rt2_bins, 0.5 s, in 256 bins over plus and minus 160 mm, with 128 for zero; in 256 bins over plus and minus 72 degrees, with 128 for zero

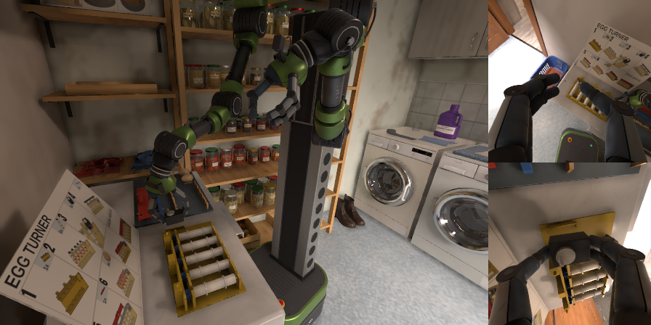R 606 -12 931, -18 17 -97, -92 31 23, 51, tips 0 -34 145, 12 34 146, -12 34 146. L 530 302 1301, 69 12 -71, 18 -98 0, 29, tips 0 24 146, 12 -23 146, -12 -23 147. Base. Camera 879 626 1388, -63 -68 -37, -74 67 2

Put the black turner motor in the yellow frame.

0 128 130 117 128 128 129 182 128 128 128 128 128 128 128 128 128 128 128 128 128 128 128 195 128 128 128 128 128 128 128 128 128 128 128 128
